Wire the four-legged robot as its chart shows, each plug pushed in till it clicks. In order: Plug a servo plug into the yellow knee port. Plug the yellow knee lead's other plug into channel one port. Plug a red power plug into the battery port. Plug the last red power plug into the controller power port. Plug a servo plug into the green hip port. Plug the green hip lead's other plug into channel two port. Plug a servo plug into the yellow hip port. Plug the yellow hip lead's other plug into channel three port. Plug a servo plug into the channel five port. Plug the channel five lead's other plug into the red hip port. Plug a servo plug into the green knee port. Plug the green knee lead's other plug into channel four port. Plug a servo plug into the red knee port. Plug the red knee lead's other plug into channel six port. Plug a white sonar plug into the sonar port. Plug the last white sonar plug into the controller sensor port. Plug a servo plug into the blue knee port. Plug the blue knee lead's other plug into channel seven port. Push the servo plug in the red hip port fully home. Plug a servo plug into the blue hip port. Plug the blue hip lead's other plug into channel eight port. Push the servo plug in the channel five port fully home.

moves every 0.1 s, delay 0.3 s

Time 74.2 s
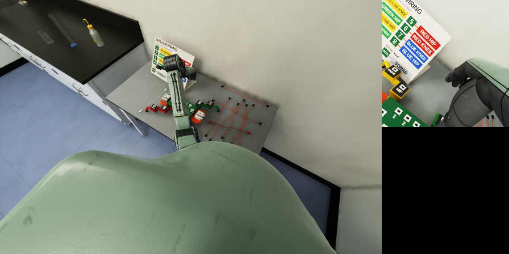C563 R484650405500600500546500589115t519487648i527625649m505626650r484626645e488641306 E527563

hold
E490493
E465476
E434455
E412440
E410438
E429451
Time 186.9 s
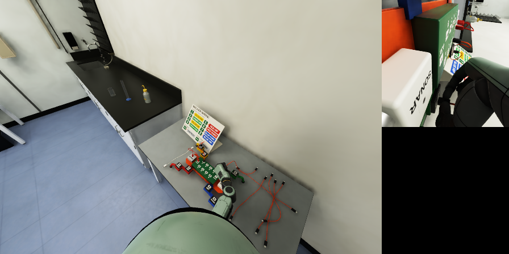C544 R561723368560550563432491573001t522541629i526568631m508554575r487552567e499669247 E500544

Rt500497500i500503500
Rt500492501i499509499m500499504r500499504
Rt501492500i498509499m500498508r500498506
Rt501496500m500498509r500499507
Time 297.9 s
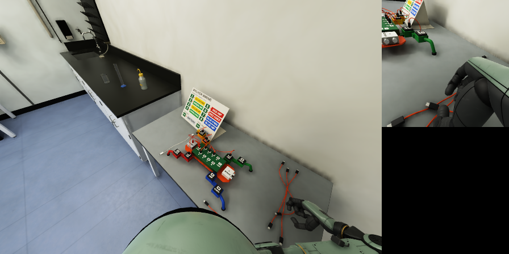C544 R617688285454589506513501599012t523534629i524578631m508552590r487549579e559646245 E500544

R499500500500500499500
hold
hold
R494503504500499501500
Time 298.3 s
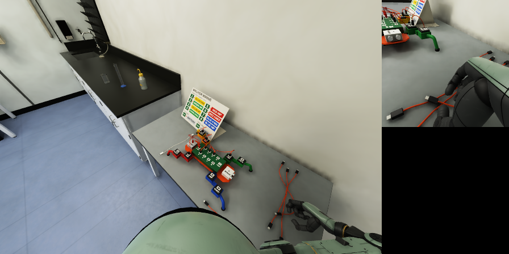C544 R619692284450586502509503600012t523534629i524578631m508552590r487549579e563642246 E500544

R488507508
R485510511500498502500
R485512510500497502500
R490515507
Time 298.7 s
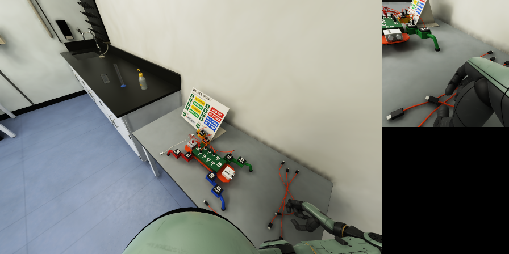C544 R618692285449586502508503600012t523534629i524578631m508552590r487549579e563643246 E500544

R495515503500499501500
R498511501
R500507501
R500504500
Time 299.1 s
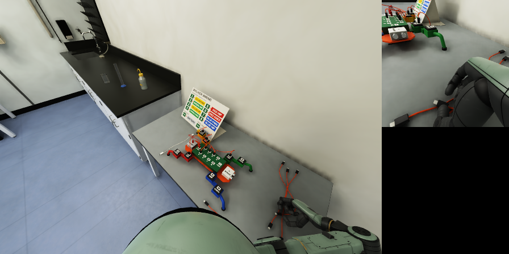C544 R612698289448585500505503600012t523534629i524578631m508552590r487549579e560645248 E500544

hold
R500500500
hold
Rt499501500i500498500
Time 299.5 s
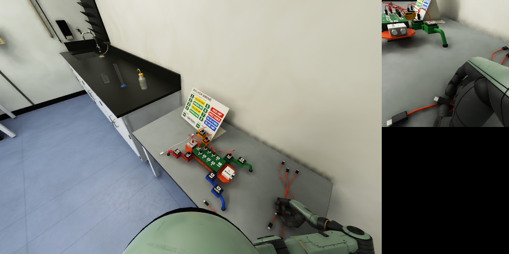C544 R611702289447585500504503600012t523534629i524578631m508552590r487549579e560645249 E500544

Rt499505500i500494500
hold
Ri500494500
Ri501494500
Ri501494500
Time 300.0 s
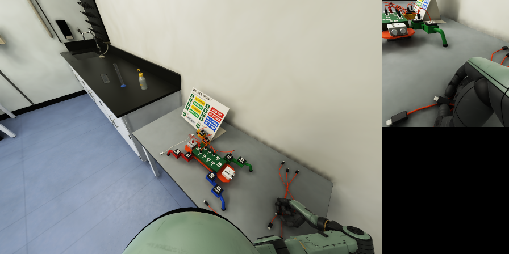C544 R611702289447585500504503600007t522537629i524575631m508552590r487549579e560645249 E500544

Rt500502500i501494500
Rt500500499i500498499
Rt501504497i501495496m500500497r500500498
Rt502508495i502492494m500499496r500500496
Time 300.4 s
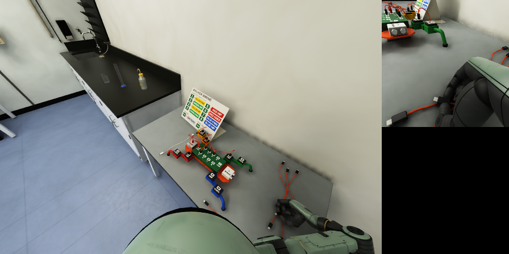C544 R611702289447585500504503600002t522539629i525568632m508552590r487549579e560645249 E500544

Rt502509496i502491495
Rt501510497i502490495m500500496r500500497
Rm500500496r500500497
Rm500500496r500500497
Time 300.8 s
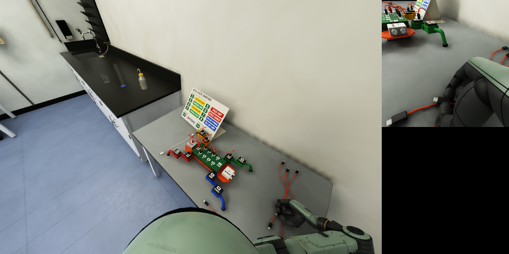C544 R611702289447585500504503600000t523540627i525567630m508552586r487549577e560645249 E500544

Rm500500496r500501497
Rm500500496r500501497
hold
Ri501489494m500501497r500501497
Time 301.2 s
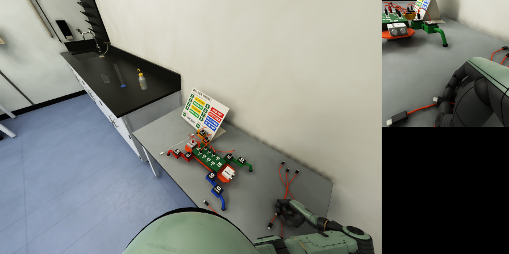C544 R611702289447585500504503600000t523541628i526567631m508552582r487549573e560645249 E500544

hold
R500498500
R502490499501504496500t501508496i501490494m500501499r500501498
R504480500502507492500t501508497m500501499
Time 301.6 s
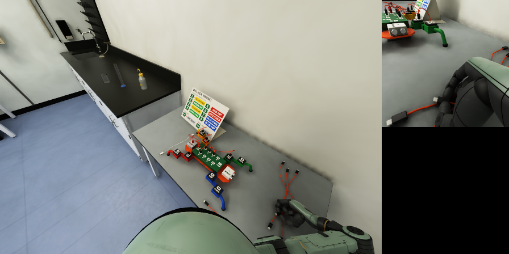C544 R611702289447585500504503600000t522541628i525567631m508553577r487550569e560645249 E500544

R504470506504505489500i502491495
R504463516506500486500t501507497
R503460531507492484500
R501461543507485482500
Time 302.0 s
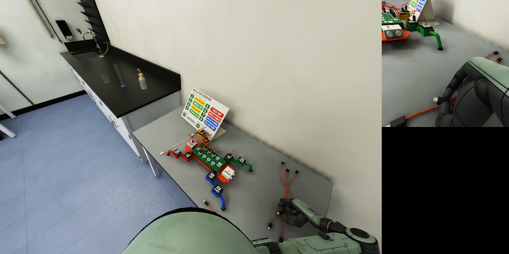C544 R613695290455589505511500599001t522540628i524567631m508554576r487551567e556648247 E500544

R499464547508483480500
R495468544509484478500
R491471540510486476500
R488474537512489476500
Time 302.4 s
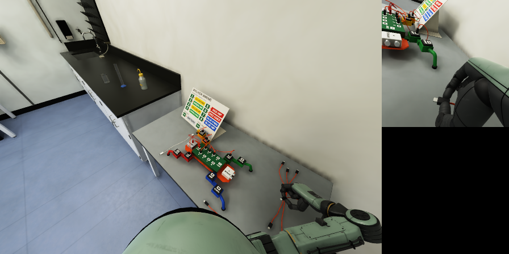C544 R615679305479597510495489599001t522540628i525567631m508554576r487551567e553650252 E500544

R484478536513490476500
R480483536513491475500
R475487535513491475500
R470490534514491475500
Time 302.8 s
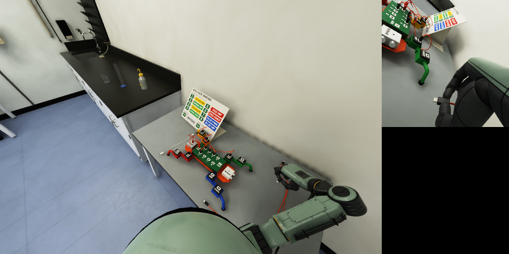C544 R613666323512596523470481593001t522540628i525567631m508554576r487551567e548652258 E500544

R465495533514492475500
R462499533514493475500
R458502536515494475500
R457505537515494477500
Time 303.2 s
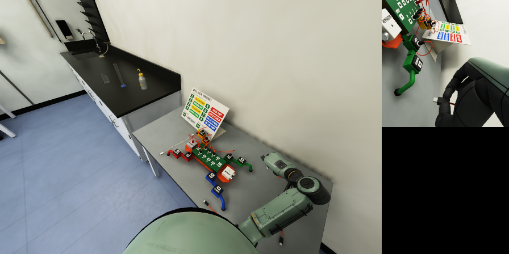C544 R603660340542579544449480584001t522540628i525567631m508554576r487551567e534660259 E500544

R462512532511496483500
R472518524507498490500
R485524514504499495500
R496527504
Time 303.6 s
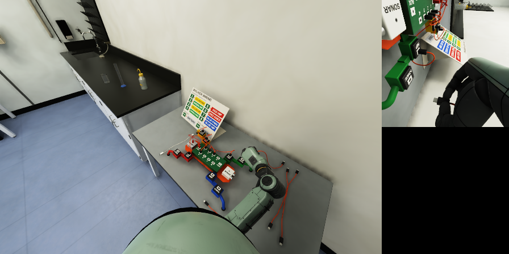C544 R586660356561550562436485575001t522540628i525567631m508554576r487551567e513667254 E500544

R500518500
hold
hold
hold
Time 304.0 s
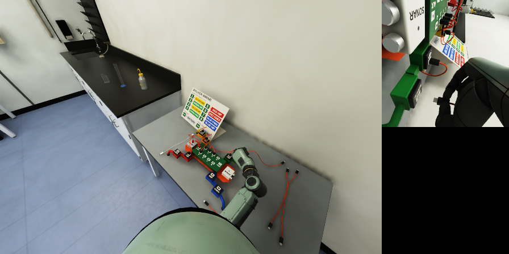C544 R580669362564543564434486574001t522540628i525567631m508554576r487551567e504669249 E500544

hold
R500508500500498500500
R500514500501497499500
R500513500
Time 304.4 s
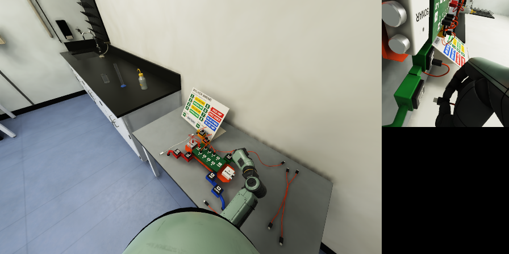C544 R580670362563543564434486574001t522540628i525567631m508554576r487551567e504669249 E500544

R500509500
R499505500
R499504499
R500503500
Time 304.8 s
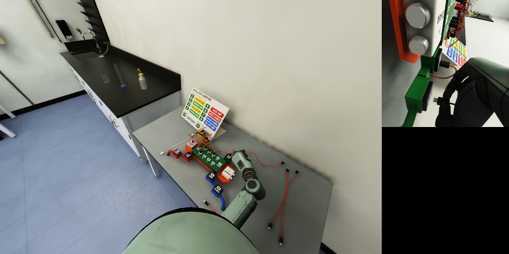C544 R580674362562542566432486572001t522540628i525567631m508554576r487551567e503669249 E500544

R501502500
R500502500t502506498i502491494
R500503500
hold
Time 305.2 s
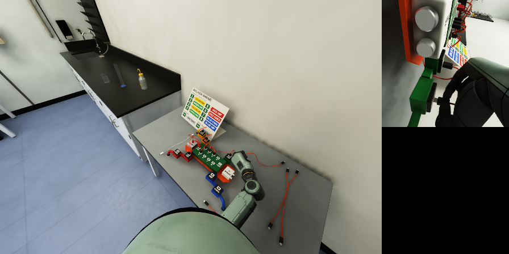C544 R580676362562542566432486572001t522540628i525567631m508554576r487551567e503669248 E500544

hold
R500503500t501508497i501490494r500500501
R500505501t502513495i502486491
R500507501
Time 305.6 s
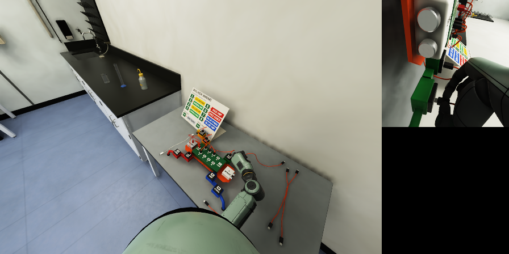C544 R580676362562542566432486572001t523540628i526567631m508554576r487551567e503669248 E500544

R501507501t503514495i503485491
R501508501
R501507501
R500506500
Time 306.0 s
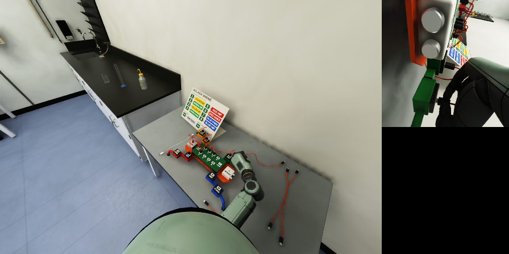C544 R580677362562541566432486572001t522540628i525567631m508554576r487551568e503669249 E500544

hold
hold
R500502501
R500498500
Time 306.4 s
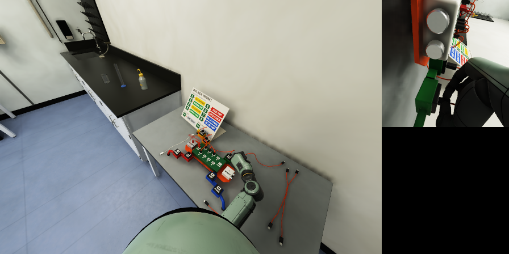C544 R580678362562541567432486572001t521541628i525567631m508554576r487551568e503669249 E500544

R500498500
hold
hold
hold
Rt502511496i502488493
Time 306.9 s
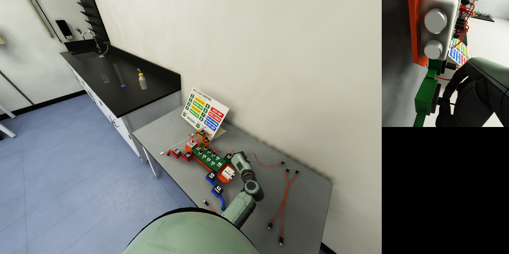C544 R580678362562542566432486572001t522541629i525567631m508554576r487551568e503669248 E500544

Rt501504499i501496498
Rt500499500i499500500
Ri499501500
Rt500499500
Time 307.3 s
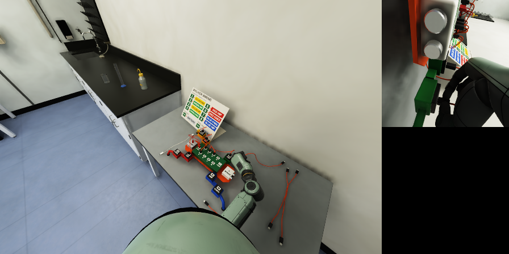C544 R580678362562542566432486572001t522540629i526567631m508554576r487551568e503669248 E500544

Rt500499500i500501500
Rt500497499i500503499
Rt500493500i499509499m500499504r500499503
Rt500492501i498510499m500499507r500498507
Rt500497500i498507499m500500507r500497508
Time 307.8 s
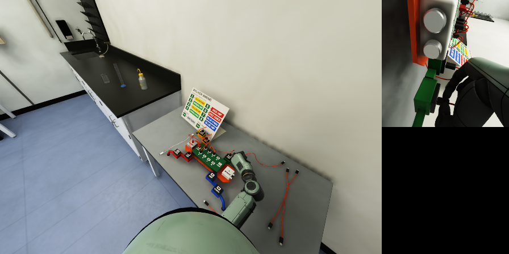C544 R580678362562542566432486572003t522539629i525569632m508554576r487551568e503669248 E500544

Rt500501500i499502500m500500507r500499507
Rt500503500m500500506r500499505
R499499499t500502500m499499505r500500503
R493495493
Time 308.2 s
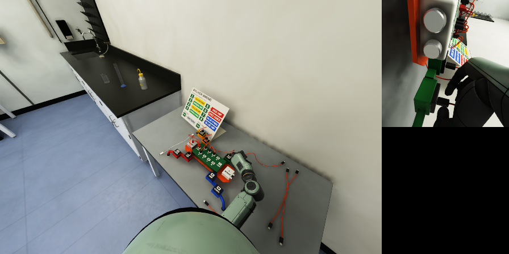C544 R580678362562542566432486572015t522531629i524578630m508553582r487549574e503669248 E500544

R487489486500500501500
R486478484498502506500m500500501
R490469487495504511500
R499469494493507516500
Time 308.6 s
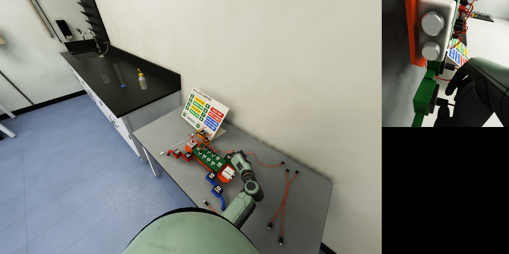C544 R579677360562542566432486572012t522534629i523578631m508552589r487548579e501669247 E500544

R507474499493509519500
R514478501492511521500
R522481503491513523500
R527485504491515524500
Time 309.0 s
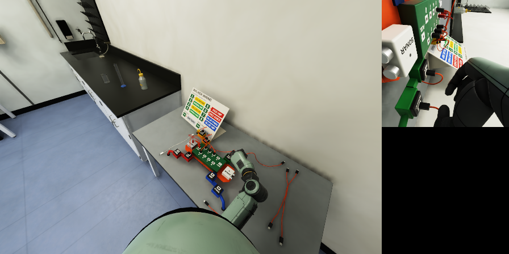C544 R575666355558555560439481577011t522535629i523578631m508552589r487548579e502669247 E500544

R528490504491518524500
R528494504491520523500
R526495505492521522500
R525496504493522520500
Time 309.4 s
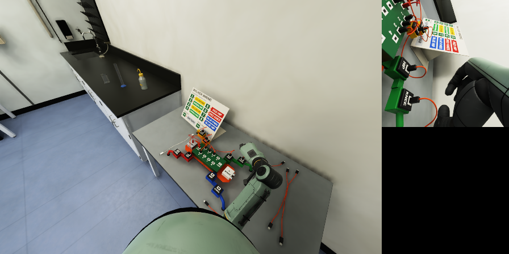C544 R583659355545579541464474589011t522535629i523578631m508552590r487548579e517665259 E500544

R525497504493523519500
R524498503494524518500
R524499503495526516500
R523499503496527514500
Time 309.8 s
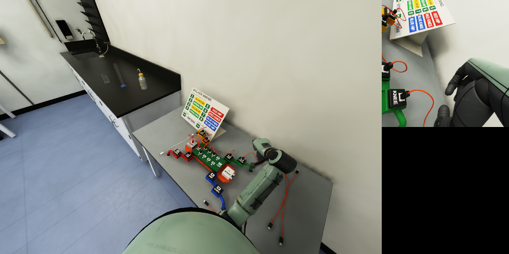C544 R594657356524595519503479598011t522535629i523578631m508552590r487548579e530658270 E500544

R523499503497527513500
R523500503497528511500
R523501503498529510500
R522501502499529508500
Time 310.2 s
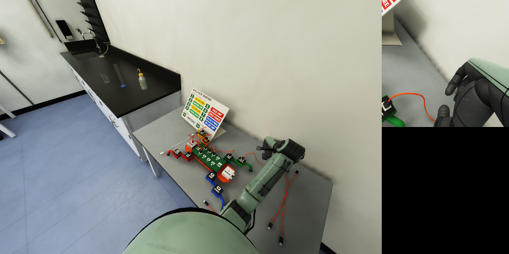C544 R604657356503600507544493590011t522535629i523578631m508552590r487548579e539651278 E500544

R521501502500530506500
R521501503501530505500
R521503503501530504500
R521504502502531502500
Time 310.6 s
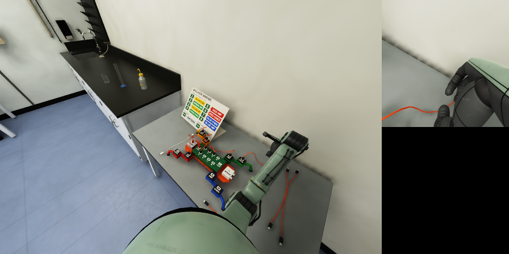C544 R614657357488599506578506562011t522535629i523578631m508552590r487548579e545645284 E500544

R521506502503531500500
R521507503504530498500
R521508504505530497500
R521511503505530496500
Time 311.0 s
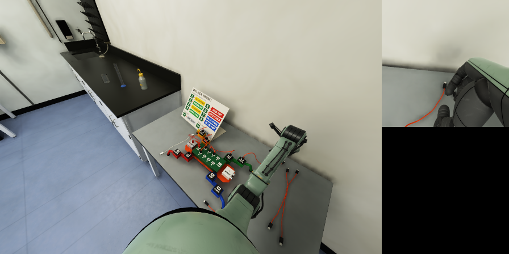C544 R623658358485598515597512520011t522535629i523578631m508552590r487548579e547641289 E500544

R520514503506530494500
R519517504507529492500
R518520504508528491500
R518522504508526490500
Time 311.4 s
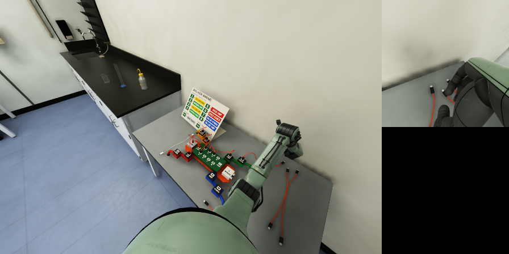C544 R634662360497596526596510474011t522535629i523578631m508552590r487548579e548637293 E500544

R518523504508524489500
R517521503508521490500
R509513502505512494500
R502505501
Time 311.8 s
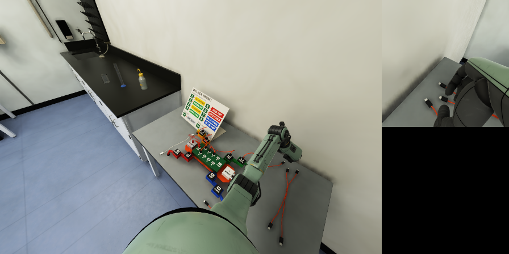C544 R643670362522592533578504437011t522535629i523578631m508552590r487548579e547634297 E500544

hold
R499500500
hold
hold
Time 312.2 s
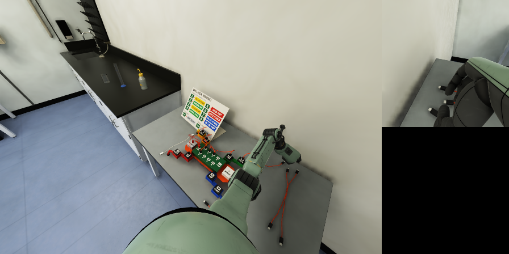C544 R649675362537587534564503423011t522535629i523578631m508552590r487548579e547631300 E500544

R500501500
R500501500
hold
hold
